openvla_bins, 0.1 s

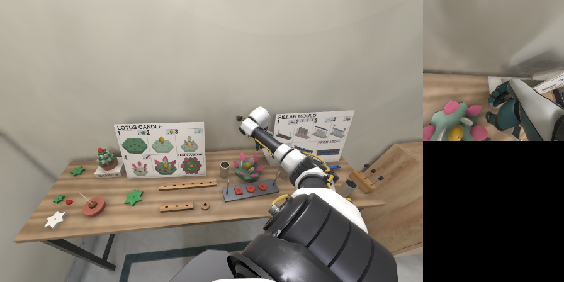R 254 33 852, 0 90 43, 57 -36 74, 18, tips 15 30 124, 24 64 125, 6 63 125, -10 40 65, -21 39 59. Base. Head -42 42. Camera 728, 0 -74 -68

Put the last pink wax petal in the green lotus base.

129 122 114 124 136 127 50 128 128 128 128 128 128 128 128 128 128 128 128 128 128 128 128 128 128 128 128
